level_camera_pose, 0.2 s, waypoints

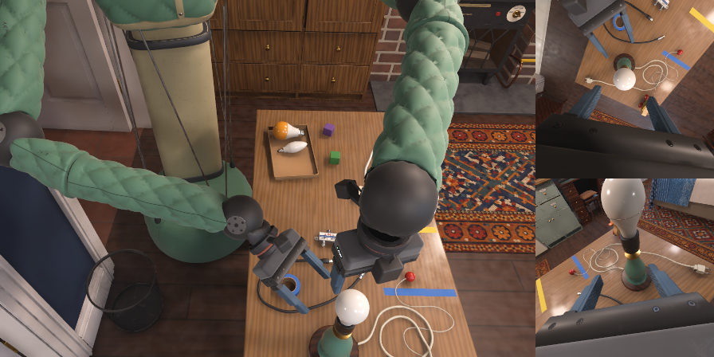R 102 759 356, 70 53 -48, -56 -1 -83, 80. L 158 580 292, 0 100 1, 97 -1 25, 80. Base. Camera 930, 1 76 65, 100 -1 0
R525690339570553452444499417080 L539645323500600501597499525080 B500500500

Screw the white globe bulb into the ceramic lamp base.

R526690339570553452444499417080 L540645323500600501597499525080
